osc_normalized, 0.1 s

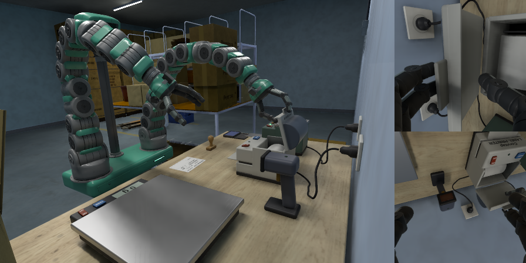R 611 -174 283, 66 32 -68, -12 94 32, 116, tips 0 -67 145, 12 66 147, -12 66 147. L 838 62 240, 69 -9 -72, -72 9 -69, 45, tips 0 31 145, 12 -34 147, -12 -27 147. Camera 1009 -758 398, -53 81 -25, 85 53 -5

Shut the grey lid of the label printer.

[0.000, 0.000, 0.000, 0.000, 0.000, 0.000, -0.84, 0.000, 0.000, 0.000, 0.000, 0.000, 0.000, 0.000, 0.000, 0.000, -0.084, -0.001, -0.024, -0.010, -0.067, 0.000, 0.48, 0.000, -0.062, -0.012, 0.000, 0.052, -0.013, 0.000, 0.054, -0.011]
